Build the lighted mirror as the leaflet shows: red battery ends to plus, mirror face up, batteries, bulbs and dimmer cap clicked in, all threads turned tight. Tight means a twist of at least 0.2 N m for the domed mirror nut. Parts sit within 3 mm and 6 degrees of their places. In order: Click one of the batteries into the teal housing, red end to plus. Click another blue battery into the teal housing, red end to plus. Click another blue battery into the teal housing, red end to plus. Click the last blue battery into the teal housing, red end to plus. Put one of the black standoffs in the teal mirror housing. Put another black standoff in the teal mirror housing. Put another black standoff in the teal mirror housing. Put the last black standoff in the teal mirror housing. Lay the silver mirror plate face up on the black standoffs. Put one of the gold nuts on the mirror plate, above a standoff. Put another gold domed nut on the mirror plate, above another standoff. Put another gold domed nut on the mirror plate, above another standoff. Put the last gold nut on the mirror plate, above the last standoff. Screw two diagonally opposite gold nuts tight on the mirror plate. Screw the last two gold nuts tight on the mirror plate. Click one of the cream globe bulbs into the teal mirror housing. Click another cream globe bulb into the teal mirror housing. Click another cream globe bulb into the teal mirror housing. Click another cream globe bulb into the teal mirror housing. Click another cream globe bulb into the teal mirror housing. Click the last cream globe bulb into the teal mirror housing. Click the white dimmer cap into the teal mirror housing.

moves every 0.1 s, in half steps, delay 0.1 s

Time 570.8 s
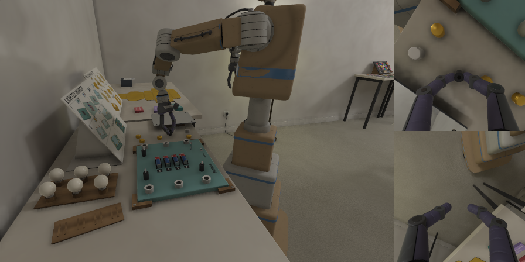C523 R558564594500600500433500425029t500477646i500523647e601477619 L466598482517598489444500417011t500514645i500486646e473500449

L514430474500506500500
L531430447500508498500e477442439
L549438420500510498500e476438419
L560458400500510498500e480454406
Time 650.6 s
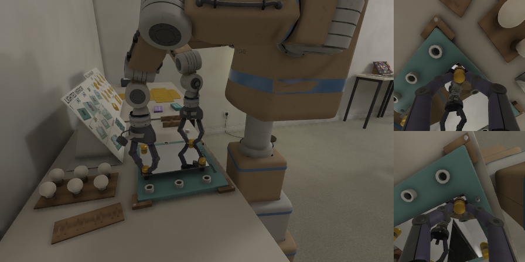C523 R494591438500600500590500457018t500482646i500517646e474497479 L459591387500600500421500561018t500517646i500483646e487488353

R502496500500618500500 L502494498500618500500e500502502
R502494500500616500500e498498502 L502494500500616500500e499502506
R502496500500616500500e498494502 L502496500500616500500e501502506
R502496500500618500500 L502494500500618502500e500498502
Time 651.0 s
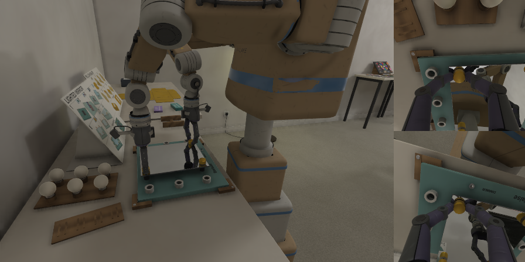C523 R494591438500600500527500404018t500483646i500517646e474496479 L459591387500600500494500600018t500517646i500483646e487488353

R502494500500616500500e499504506 L502494498500614502500e500498500
R502494500498610500500e499494504 L500494500500608500500
R502496500498570500500 L500494500500572500500
R502494500500528500500 L502494500
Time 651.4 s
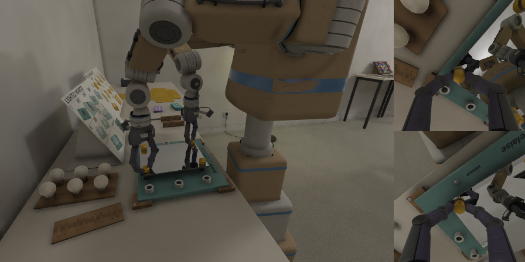C523 R494591438500600500451500413018t500483646i500517646e474496479 L459591387500600500566500575018t500517646i500483646e487486354

hold
hold
hold
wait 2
R502492498 L502492498
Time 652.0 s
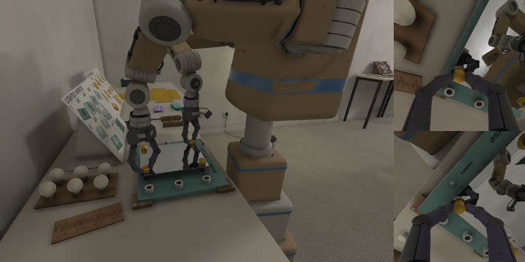C523 R494591438500600500446500416018t500483646i500517646e474496479 L459591387500600500570500571018t500517646i500483646e487486354

hold
L502492500
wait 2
Rt500509497i500488496 Lt500491497i500512496
Rt500501500i500499500 Lt500499500i500501500
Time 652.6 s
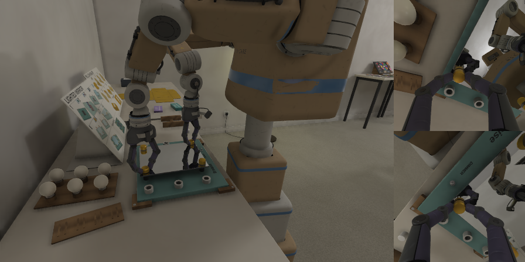C523 R494591437500600500446500416018t500482646i500517646e474496479 L458591387500600500570500572019t500517646i500482647e487486354

Rt500498500i500502500 Lt500502500i500498500
Rt500496500i500504500 Lt500504500i500497500
Rt500495499i500505499 Lt500506499i500496499
Li500496499
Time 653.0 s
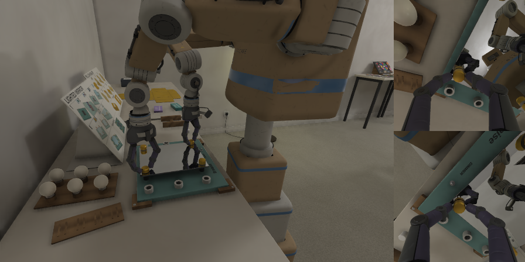C523 R494590437500600500447500416027t500478646i500521647e474496479 L458590387500600500570500572027t500522646i500478647e487486354

Ri500502500 Lt500502500i500498500
Li500499500
R502496502500478500500 L502496500500480500500
R502496502500436500500 L502496500500436500500
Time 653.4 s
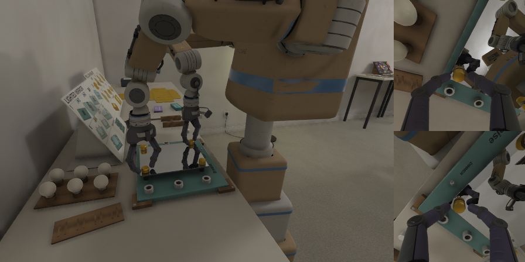C523 R494590437500600500452500413031t500476646i500523647e474495479 L458590387500600500566500575031t500524646i500476647e487486354

R502496500500402500500e501480494 L502496500500402500500
R502496500500390500500 L504498499500390500500
R502496502500390500500 L504496499500390500500
R504498501500386500500 L504496501500388500500
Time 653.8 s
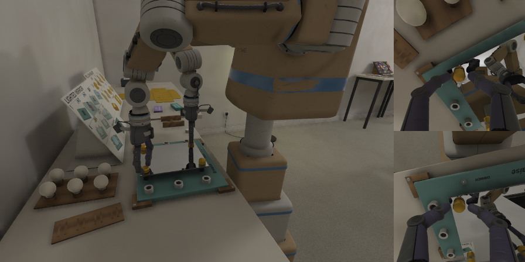C523 R494590437500600500525500403031t500476646i500523647e474492477 L458590387500600500496500600031t500524646i500476647e487491351

R502496500500388500500e503476490 L504496501500388500500
R502496500500386500500 L502498500500386500500
R504496501500388500500 L502498500500388500500
R502498502500386500500 L504496499498386500500e500514502
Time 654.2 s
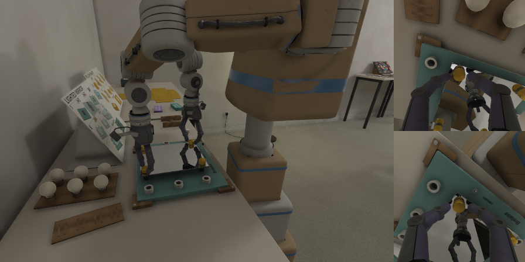C523 R494590437500600500588500452031t500476646i500523647e475487475 L458590387500600501424499565031t500524646i500476647e487496348

R502498502500386500500e505480491 L504496501498386500500e501504506
R502498502500388500500 L503498504500388500500e499502508
R502496502500386500500 L502498502500386500500e501500506
R502498502500388500500e502496498 L502498500500388500500
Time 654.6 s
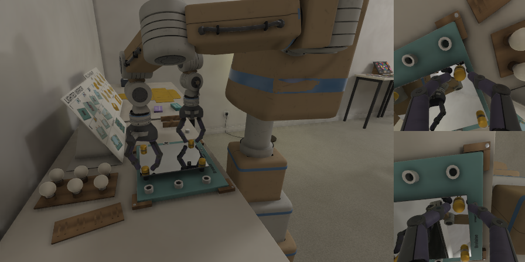C523 R494590437500600500595500532031t500476646i500523647e476483472 L459590387500600500401500488031t500524646i500476647e487496349

R502498502500388500500 L502496500500388500500e500504502
R500498502500386500500e500498502 L502496502500386500500e501498504
R500496500500386500500e497504507 L502496502500386500500e499498506
R502498500498388500500 L502498502500388500500e501502504
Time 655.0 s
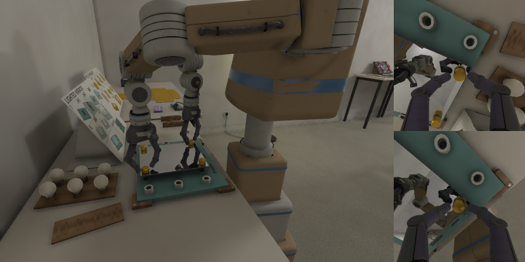C523 R494590437501600500540499592031t500476646i500523647e476483472 L459590387500600500442500419031t500524646i500476647e487497349

R502498502498388500500e498500502 L502496500500388500500e499498504
R502498502500386502500e498502502 L502496500500386500500e500500502
R502496500500388502500 L502496500500388500500e500504502
R502498500500388500500e499504504 L502498500500388500500e501500504
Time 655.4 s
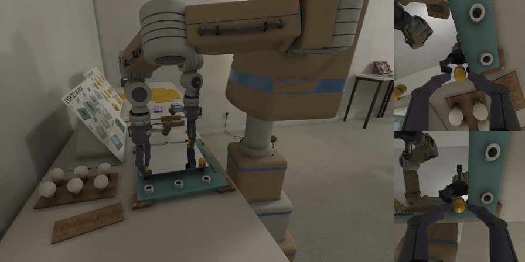C523 R494590438500600500459500591031t500476646i500523647e476482472 L458590387500600500520500402031t500524646i500476647e487497349

R502498500500390500500 L502498502500388500500e501496506
R502498502500386500500e497506507 L502498502500386500500e501498504
R502498502500386500500 L504498499500386500500
R502498500500386500500 L504498499500386500500e500504500
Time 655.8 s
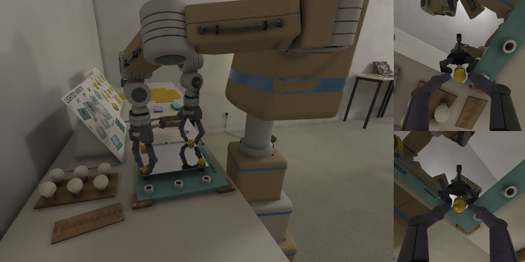C523 R494590437500600500406500534031t500476646i500523647e476483472 L458590387500600500585500447031t500524646i500476647e487497349

R500498500500406500500 L502498500500406500500
R502498502500450500500 L502498500500452502500
L502498500500486500500
hold
